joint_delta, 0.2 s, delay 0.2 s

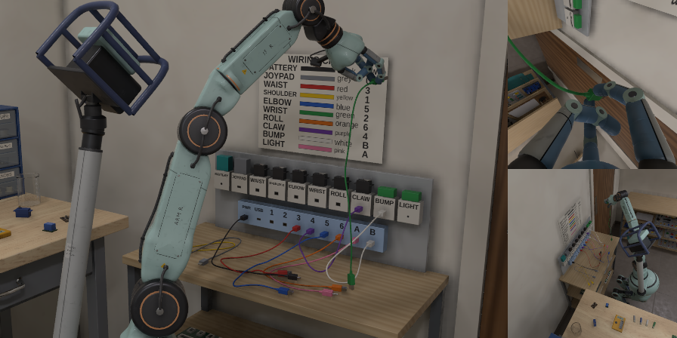R joints 49 0 38 17 81 -2, 443 -278 546, 64 -44 -62, 51 -36 78, 20, tips 0 28 100, 13 2 142, -13 2 142. Torso joints 48. Base. Camera -942 -800 652, 83 51 -22, 53 -85 1

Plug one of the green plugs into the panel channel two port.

R500500499500500500485t500500500i482498490m518499491
